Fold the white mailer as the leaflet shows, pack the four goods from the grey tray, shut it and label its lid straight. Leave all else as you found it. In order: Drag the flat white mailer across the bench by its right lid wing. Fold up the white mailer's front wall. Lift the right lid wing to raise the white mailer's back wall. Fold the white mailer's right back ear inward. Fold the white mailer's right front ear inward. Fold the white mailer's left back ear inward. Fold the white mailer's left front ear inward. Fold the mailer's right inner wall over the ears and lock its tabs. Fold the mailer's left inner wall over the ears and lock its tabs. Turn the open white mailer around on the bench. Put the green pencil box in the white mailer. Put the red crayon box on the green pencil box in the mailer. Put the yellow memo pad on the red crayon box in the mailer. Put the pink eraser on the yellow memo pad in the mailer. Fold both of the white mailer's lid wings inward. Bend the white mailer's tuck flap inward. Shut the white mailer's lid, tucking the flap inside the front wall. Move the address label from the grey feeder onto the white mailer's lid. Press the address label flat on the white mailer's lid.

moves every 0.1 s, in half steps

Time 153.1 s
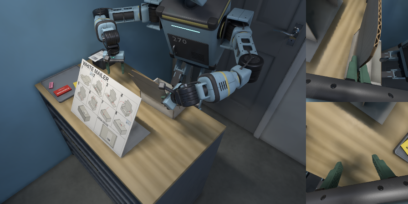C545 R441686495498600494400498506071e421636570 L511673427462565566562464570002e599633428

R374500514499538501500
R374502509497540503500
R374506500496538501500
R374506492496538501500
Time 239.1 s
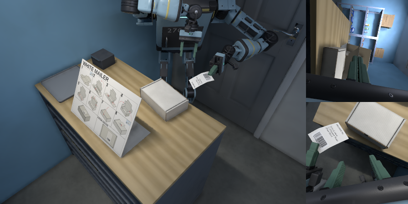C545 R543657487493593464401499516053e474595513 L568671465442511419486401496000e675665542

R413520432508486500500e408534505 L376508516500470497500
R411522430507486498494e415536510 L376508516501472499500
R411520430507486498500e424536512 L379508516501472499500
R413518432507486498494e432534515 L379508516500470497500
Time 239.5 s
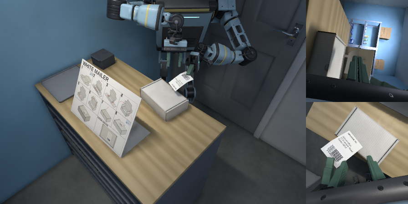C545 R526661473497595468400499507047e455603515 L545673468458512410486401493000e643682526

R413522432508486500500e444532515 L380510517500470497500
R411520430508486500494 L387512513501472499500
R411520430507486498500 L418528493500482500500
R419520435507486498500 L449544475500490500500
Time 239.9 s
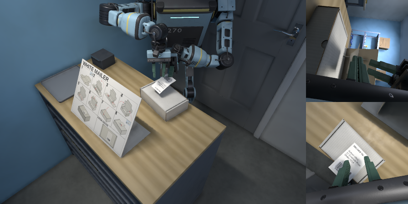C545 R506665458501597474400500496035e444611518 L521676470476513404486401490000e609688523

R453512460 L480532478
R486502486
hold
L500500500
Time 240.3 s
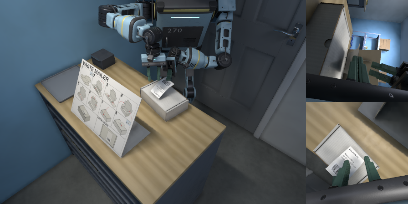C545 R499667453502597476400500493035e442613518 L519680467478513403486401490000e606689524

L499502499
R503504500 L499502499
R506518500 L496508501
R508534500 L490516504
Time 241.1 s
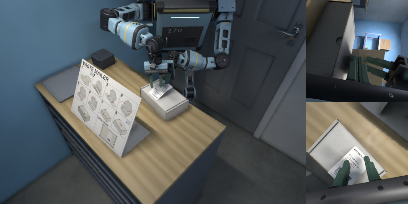C545 R502679453502597476400500493035e444617516 L517687468479513403486401490000e605691526

R508544500 L506526503e510502504
R508540500 L504524501
R506524500 L503514500
hold
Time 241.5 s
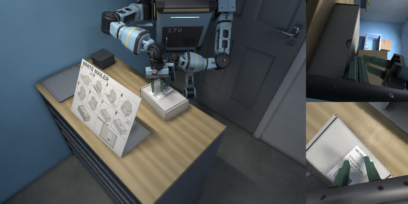C545 R504686453502597476400500493035e445621515 L518691468479513403486402490000e606692527

R500500500
hold
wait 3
R497500500
hold
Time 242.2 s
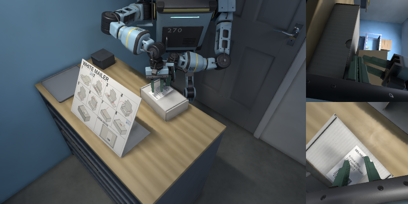C545 R503686453502597476400500493035e445621515 L518691469479513403486402490000e606692527

hold
hold
R500510500
R499522499
R499526499
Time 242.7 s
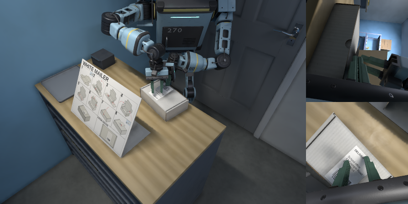C545 R503688453502597476400500493035e445622515 L518691469479513403486402490000e606692527

R499524499
R499526499
R497524500 L500500500500500500514
R496522499 L499498501500500500507
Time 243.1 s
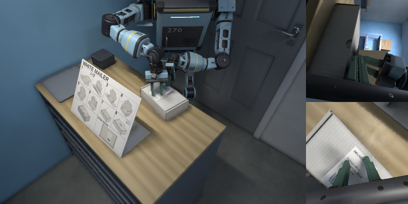C545 R503692452502597475400501493035e444624515 L518691469479513403486402489002e606692527

hold
R497516497501500501500
L501500496500500500505
hold
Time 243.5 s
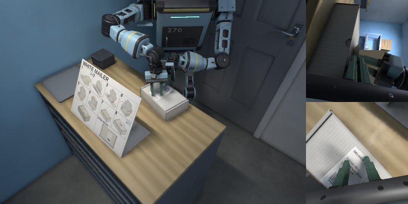C545 R503692453503597476400501492034e444625515 L518691469479513403486402490006e606692527

hold
hold
L500500500
L503496517
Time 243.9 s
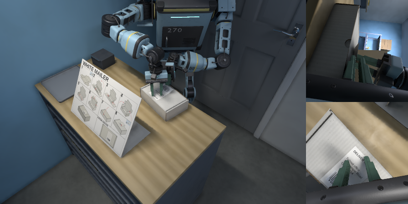C545 R503692453503597476400501492034e444625515 L518690469479513403486402490009e606692527

L506494534
L511490549
L513486558
L515480568e507512513
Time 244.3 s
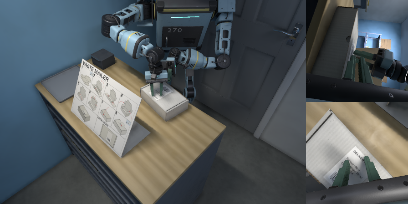C545 R503692453503597476400501492034e444625515 L520688478479513403486402490009e608695530

L515480568e503510511
L510488541
L503496511
hold
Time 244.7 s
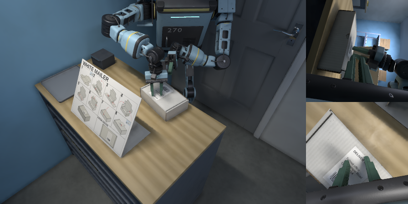C545 R503692453503597476400501492034e444625515 L523684490479513403486402490009e608696531

hold
L500502497
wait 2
L500504494
hold
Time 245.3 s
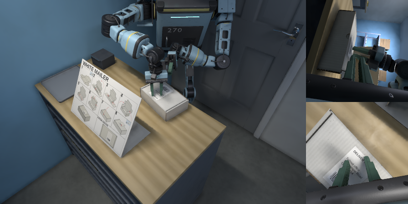C545 R503692453503597476400501492034e444625515 L523685489479513403486402490009e608696531

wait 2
R500502500
R504490504
R516484510
R524484518e508484497
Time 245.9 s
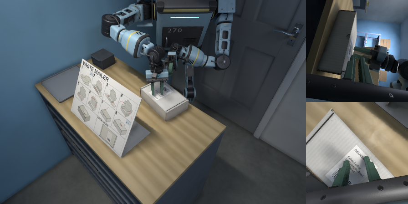C545 R504691453502597476400500493035e445624515 L523685489479513403486402489009e609696531

R524498518e508488497
R517512514
R510520507
R504526504
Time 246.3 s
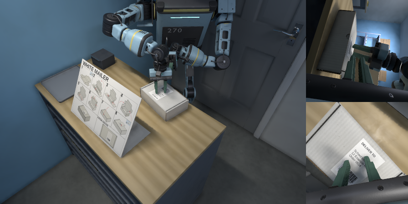C545 R508691456502597476400500493035e447623514 L523685489479513403486402490009e608696531

R503514503
hold
R504500504
R509488506
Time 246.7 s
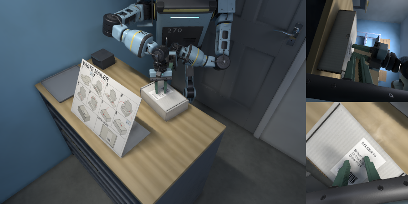C545 R509692457502597476400500493034e447623514 L523685489479513403486402489009e608696531

R519484512
R524488518
R523500517
R519512512
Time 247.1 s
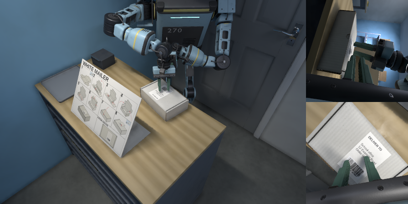C545 R513690460502597476400500493035e448622513 L523685489479513403486402490009e608696531

R511520508
R504522504
R501516501
R500514503
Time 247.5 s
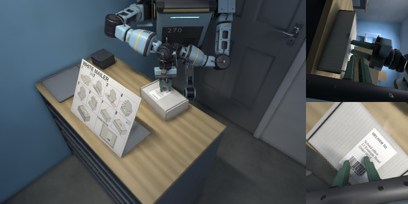C545 R515692461502597475400500493034e449624512 L523685489479513403486402490009e608696531

hold
hold
hold
R496478507503500500503e494480506 L514488508500500500517
R489444514503500500514e483462514 L529478519500500500534
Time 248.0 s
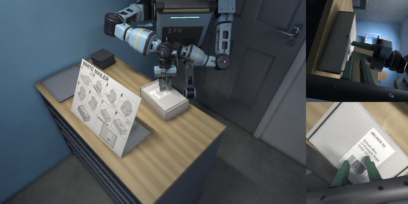C545 R514689462502597476400500493044e449622513 L525683490479513403486402489021e609696531

R478424529 L537472525
R465430544500500500511 L536474526500500500531
R460432547 L533474524
R460434547500500500511 L531476519
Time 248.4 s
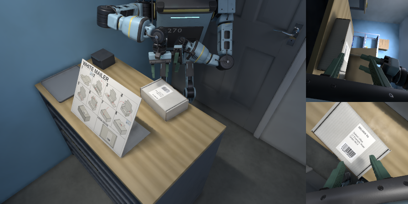C545 R507673471502597476400500492066e440614520 L533677496478514403486402489059e614697532

R461434549 L520486511
R464440546501500501500e464470540 L507496504
R478464529
R493488510
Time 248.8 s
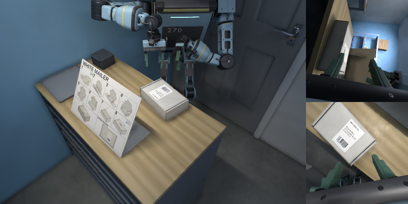C545 R501663479502597475400500492070e432609528 L534676497479513403486402489059e616696532

R500500500
hold
hold
hold
L499498501
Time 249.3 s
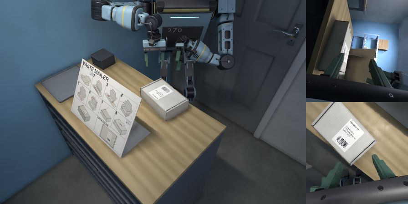C545 R501663479502597476400500492070e432609528 L534676497479513403486402489059e616697532

L500498503
hold
hold
hold
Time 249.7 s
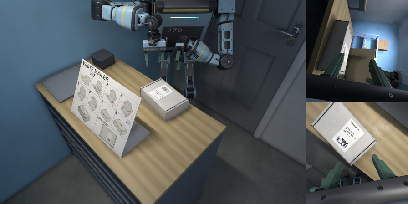C545 R501663479502597476400500492070e432609528 L534676497479513403486402489059e615697532

hold
hold
hold
hold
